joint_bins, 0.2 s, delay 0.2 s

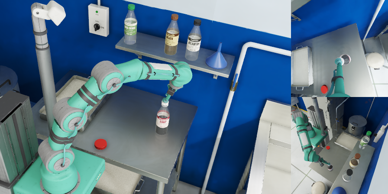R joints -53 22 20 70 4 77 114, 339 582 208, -26 31 -91, 96 -1 -28, 40. Torso joints 582. Camera 664 -753 1365, -24 73 -64, 93 36 6

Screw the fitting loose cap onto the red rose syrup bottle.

121 133 124 123 109 136 140 255 128
